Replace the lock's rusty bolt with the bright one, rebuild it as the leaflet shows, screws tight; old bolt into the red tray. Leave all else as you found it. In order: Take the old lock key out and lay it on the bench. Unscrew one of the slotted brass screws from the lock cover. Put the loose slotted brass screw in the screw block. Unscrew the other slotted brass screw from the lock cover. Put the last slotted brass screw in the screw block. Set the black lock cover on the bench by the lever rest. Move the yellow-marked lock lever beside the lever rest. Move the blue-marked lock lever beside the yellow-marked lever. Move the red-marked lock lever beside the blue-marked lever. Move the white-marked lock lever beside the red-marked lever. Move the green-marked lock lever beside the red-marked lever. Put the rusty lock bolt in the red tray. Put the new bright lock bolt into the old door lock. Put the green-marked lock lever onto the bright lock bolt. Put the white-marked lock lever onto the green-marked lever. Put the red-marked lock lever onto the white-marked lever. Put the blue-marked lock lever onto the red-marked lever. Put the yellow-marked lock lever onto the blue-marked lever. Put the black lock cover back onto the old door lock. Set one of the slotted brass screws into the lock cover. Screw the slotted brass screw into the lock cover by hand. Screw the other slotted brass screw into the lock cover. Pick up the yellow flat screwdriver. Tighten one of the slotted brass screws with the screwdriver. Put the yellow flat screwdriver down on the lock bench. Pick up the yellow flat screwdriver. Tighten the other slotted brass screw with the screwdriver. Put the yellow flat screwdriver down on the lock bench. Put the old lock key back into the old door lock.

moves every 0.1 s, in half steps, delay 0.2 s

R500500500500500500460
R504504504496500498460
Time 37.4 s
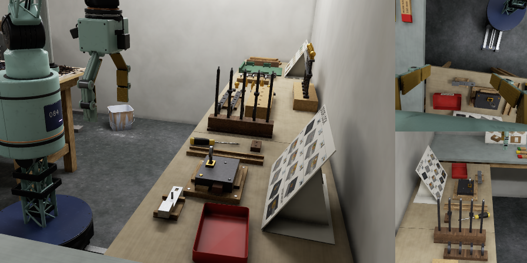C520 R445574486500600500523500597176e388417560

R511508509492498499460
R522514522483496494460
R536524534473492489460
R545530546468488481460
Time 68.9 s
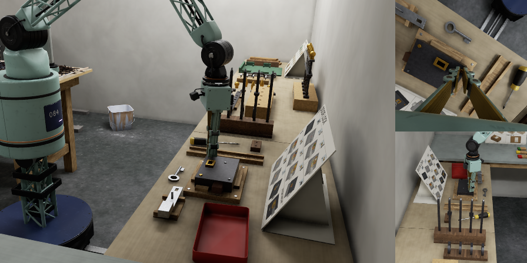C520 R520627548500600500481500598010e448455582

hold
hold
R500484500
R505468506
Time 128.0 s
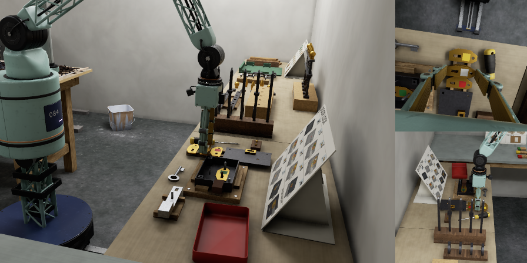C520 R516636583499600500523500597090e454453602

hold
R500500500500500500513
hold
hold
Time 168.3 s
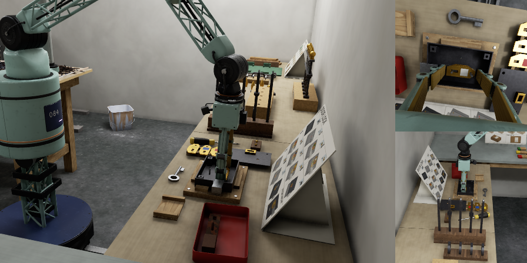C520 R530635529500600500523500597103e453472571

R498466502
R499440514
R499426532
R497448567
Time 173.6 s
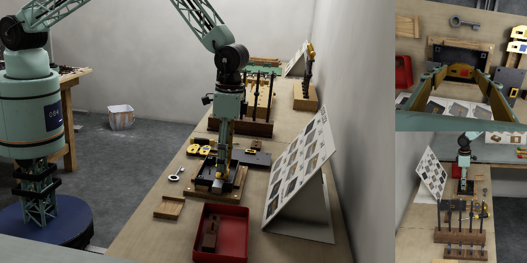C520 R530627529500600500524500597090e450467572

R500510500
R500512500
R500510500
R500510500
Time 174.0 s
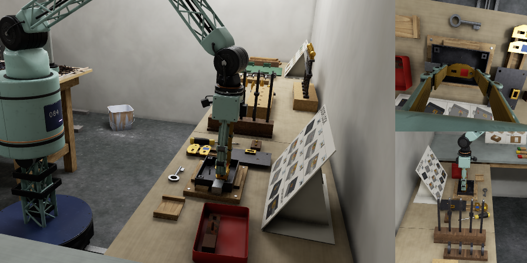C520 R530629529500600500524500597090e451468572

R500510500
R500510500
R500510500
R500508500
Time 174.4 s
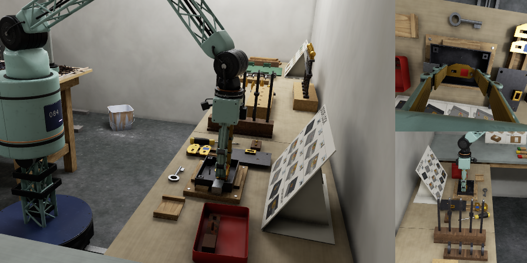C520 R530632529500600500524500597090e452469571

R500508500
R500504502
R500502500
R500502500
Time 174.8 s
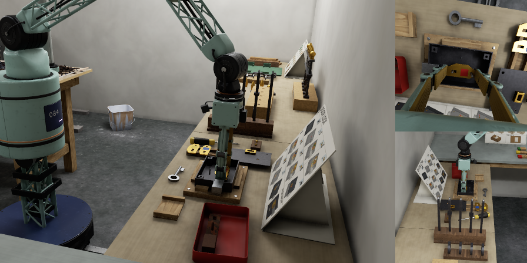C520 R530634529500600500524500597090e452471571

hold
hold
R500502500500500500513
hold
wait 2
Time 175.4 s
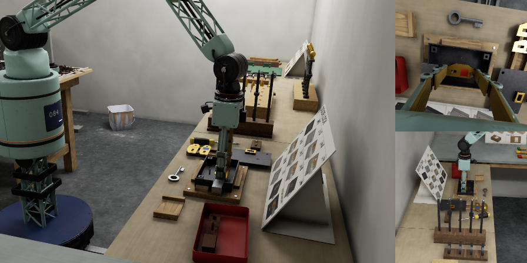C520 R530634529500600500524500597091e452471571

hold
hold
R500490500
R500474500
R497452510
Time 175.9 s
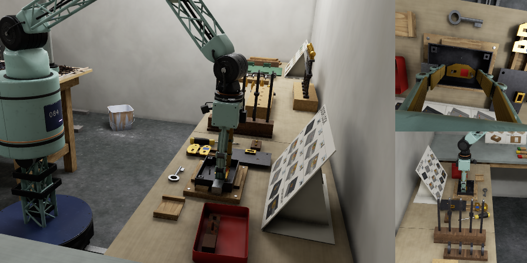C520 R530634529500600500524500597103e452471571

R493434531
R484442560
R479470587
R475496605
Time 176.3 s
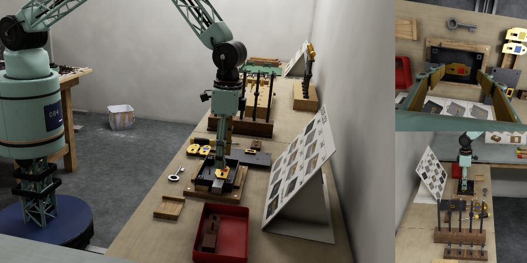C520 R529623533501600500524500597104e449463574

R471502612
R471498612
R471498610
R473508607
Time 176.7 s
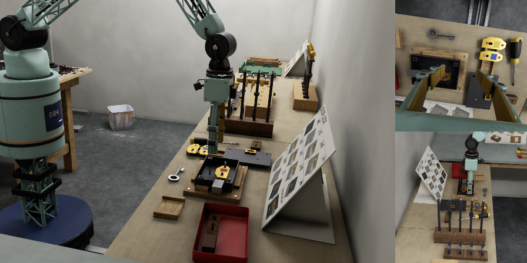C520 R523621556501600499524501597103e448452586

R474520601
R479540583
R486558556
R493564529
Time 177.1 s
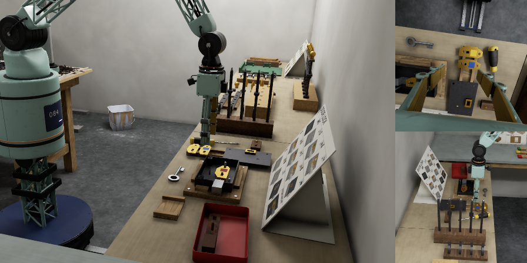C520 R517624578501600499524501597104e448445600

R499556510
R500538502
R500522498
R500510500
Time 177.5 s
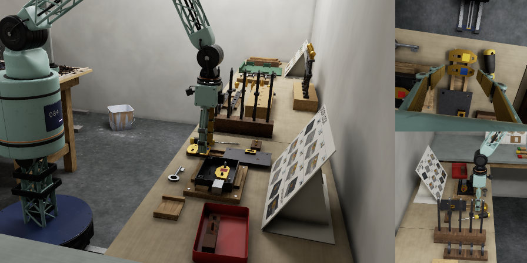C520 R516636584500600500524500597103e454452603

hold
R500502500
hold
hold
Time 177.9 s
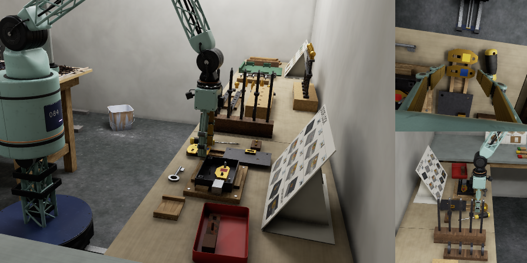C520 R516638584500600500524500597104e455454602

R500500500500500500475
hold
hold
hold
hold
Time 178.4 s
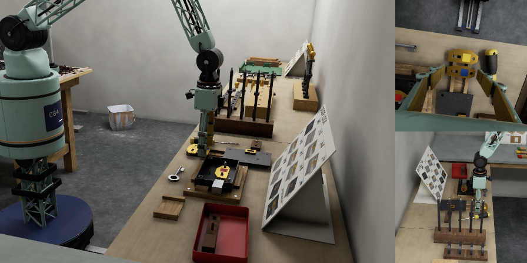C520 R516638583500600500524500597099e455454602

hold
R500492500
R500476500
R501452492
R505426475
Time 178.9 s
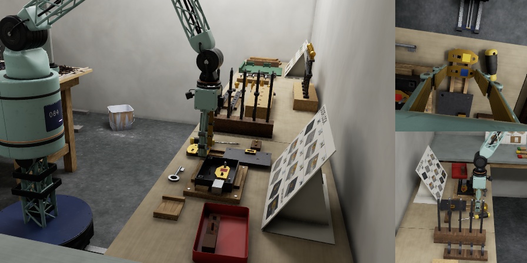C520 R516638583500600500524500597090e455454602

R513426450
R522448423
R526478403
R527494395
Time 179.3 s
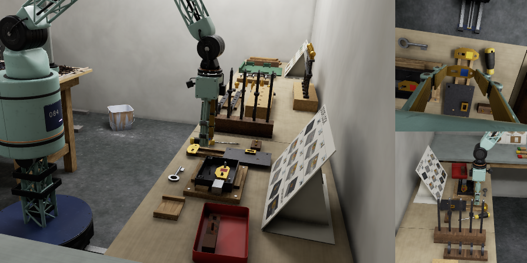C520 R517624578501600500524500597090e449446600

R527500393
R527502395
R525502395
R527500395
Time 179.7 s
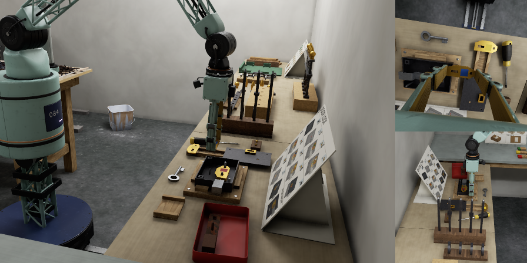C520 R523621557499600502524499597090e448452588

R524508407
R519520430
R511526455
R504522481
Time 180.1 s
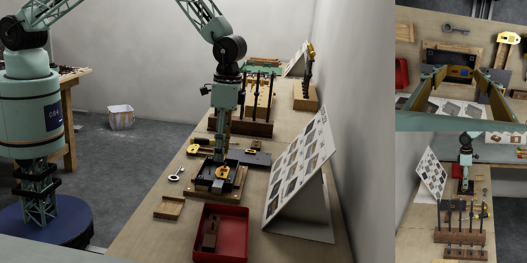C520 R528622535499600502524498597090e449462575

R502516496
R500508500
R500504502
hold
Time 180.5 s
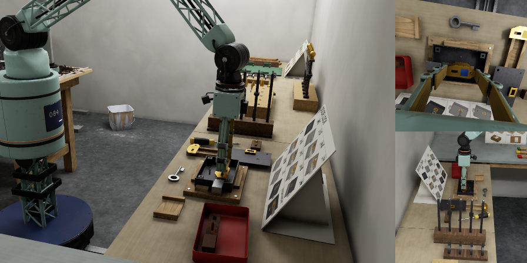C520 R530626529500600500524500597090e450466572

hold
hold
R500500500
R498502500
R498506500
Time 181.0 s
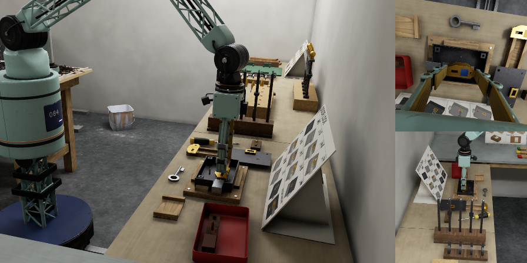C520 R530627529500600500524500597090e450467572

R500508500
R500510500
R500512500
R500512500
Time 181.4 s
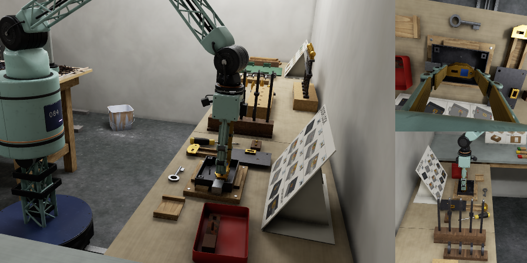C520 R530628529500600500524500597090e451467572

R500512500
R500510500
R500510500
R500508500
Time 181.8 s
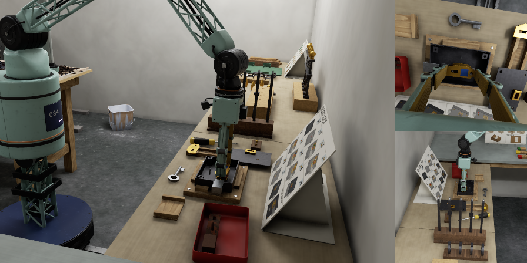C520 R530631529500600500524500597090e451469572

R500506500
R500504500
R500502500
hold
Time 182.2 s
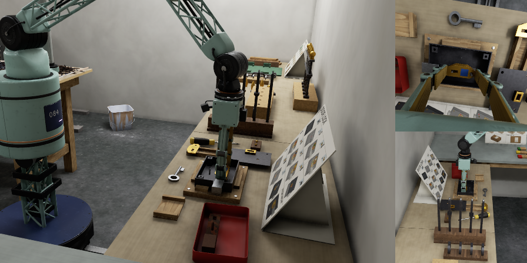C520 R530633529500600500524500597090e452470571

hold
R500502500500500500513
hold
hold
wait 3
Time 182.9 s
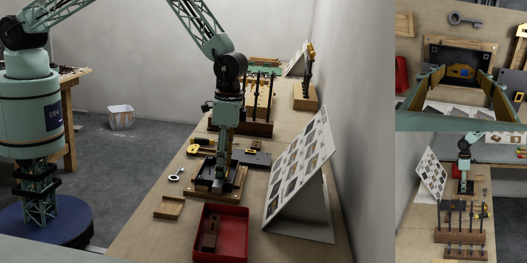C520 R530633529500600500524500597103e452470571

R500492500
R500476500
R495456509
R489440525
R477446553
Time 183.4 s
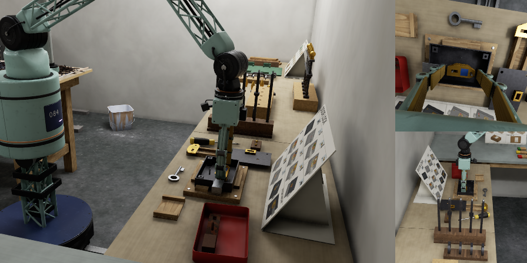C520 R530631529500600500524500597103e451469572

R466470578
R460494595
R456500599
R456498599
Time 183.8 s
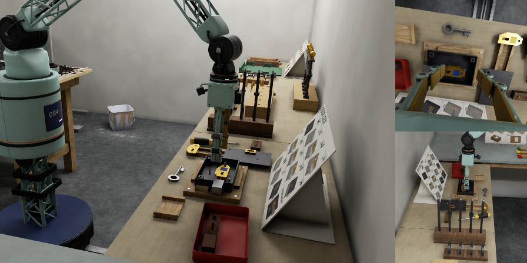C520 R525621539501600500524500597103e447456579

R456498597
R458502597
R456502599
R459510593
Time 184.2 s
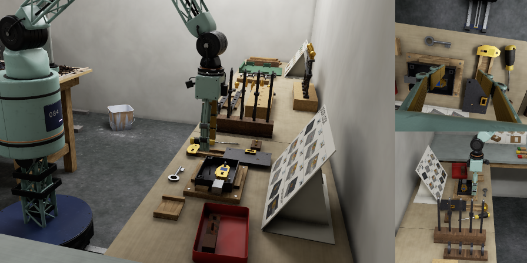C520 R516621560502600499524501597103e445446591

R463526586
R471546565
R482560540
R492560519
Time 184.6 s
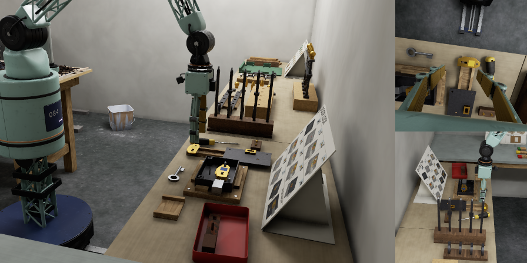C520 R507623580501600499524501597103e444440602

R497550506
R498532500
R500518500
R500508500
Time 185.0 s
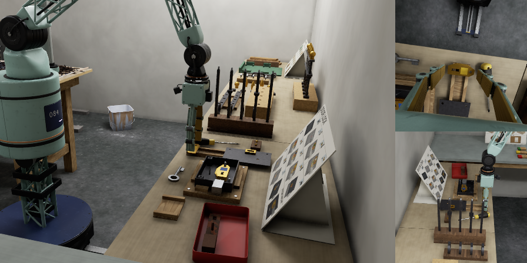C520 R504635586500600499524500597103e450447603

R500502500
hold
hold
hold
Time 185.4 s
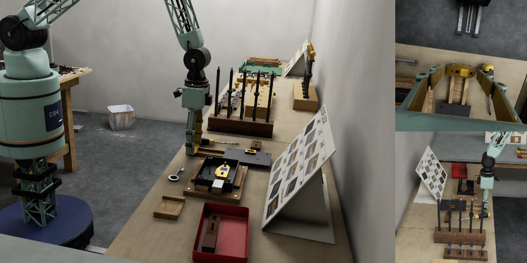C520 R504638586500600500524500597103e451449602

R500500500500500500475
hold
hold
hold
hold
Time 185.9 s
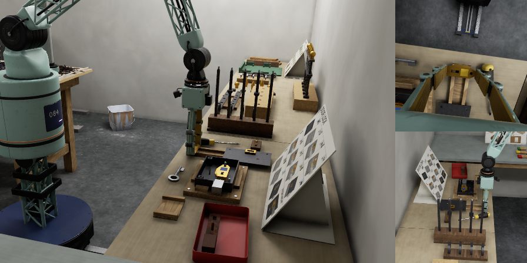C520 R504638586500600500524500597090e451449602

hold
R500492500
R500478500
R503456494
R508432481
R518428460
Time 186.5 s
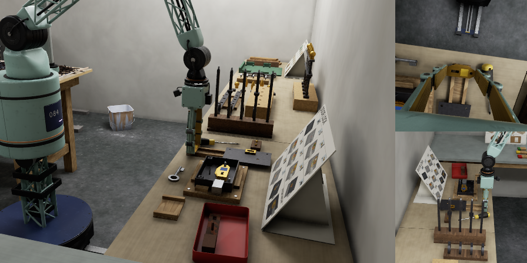C520 R504636586500600500524500597090e450448603

R529444435
R539472415
R542490405
R542500403
